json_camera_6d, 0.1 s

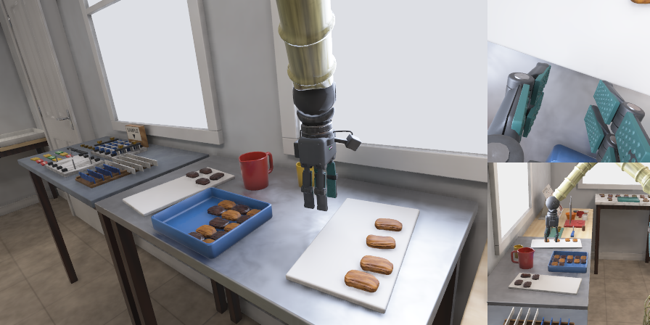R 175 75 696, 15 92 36, -55 38 -74, 50. Base. Camera 391, -12 -94 -32
{"arm": {"position": [0.175, 0.075, 0.696], "rotation": [0.822, 0.092, -0.562, -0.550, 0.382, -0.743], "gripper": 0.050}, "base": [0.000, 0.000, 0.000]}

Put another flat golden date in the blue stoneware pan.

{"arm": {"position": [0.226, 0.079, 0.675], "rotation": [0.835, 0.076, -0.545, -0.530, 0.375, -0.760], "gripper": 0.050}, "base": [0.000, 0.000, 0.000]}
